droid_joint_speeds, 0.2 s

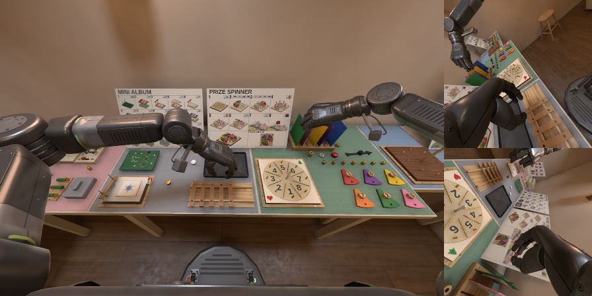R joints 95 66 -98 80 131 -54 -100, 553 -357 208, 50 3 -87, 1 100 4, 7, tips 15 36 124, 24 58 125, 6 58 125, -10 40 66, -22 39 60. L joints 89 37 -93 116 95 -51 -15, 351 1 173, 0 0 -100, 2 100 0, 27, tips 15 -25 124, 24 -68 126, 6 -68 125, -10 -40 66, -22 -39 59. Torso joints 316. Base. Head 0 47. Camera 84 -5 605, 66 0 -75, 0 -100 0

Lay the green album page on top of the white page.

[0.00, 0.00, 0.00, 0.01, 0.00, 0.00, 0.01, 0.92, 0.000, 0.000, 0.000, 0.000, 0.000, 0.000, 0.000, 0.000, 0.000, 0.000, 0.000, 0.000, 0.000, 0.000, 0.000, 0.00, 0.01, 0.00, 0.01, 0.00, 0.00, 0.00, 0.71, 0.000, 0.000, 0.000, 0.000, 0.000, 0.000, 0.000, 0.000, 0.000, 0.000, 0.000, 0.000, 0.000, 0.000, 0.000, 0.000, 0.018, -0.120, 0.00, 0.00, 0.00]
